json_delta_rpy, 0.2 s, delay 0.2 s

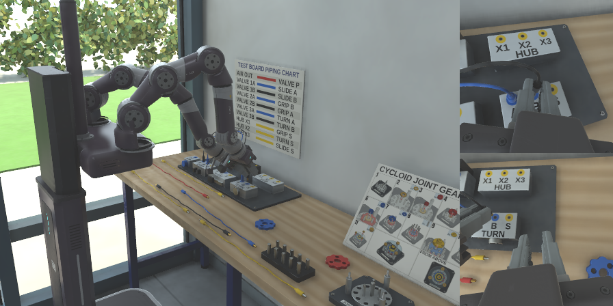R 497 -283 901, 63 12 -77, 18 -98 0, 19. L 562 -159 843, 69 -29 -66, -40 -92 -1, 11. Base. Camera -545 -1552 1517, 56 76 -31, 81 -59 1

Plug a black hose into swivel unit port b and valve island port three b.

{"left": {"position": {"x": -1.4, "y": 1.3, "z": -11.1}, "rotation": {"roll": -0.4, "pitch": 0.3, "yaw": 0.0}, "grip": 0.00}}
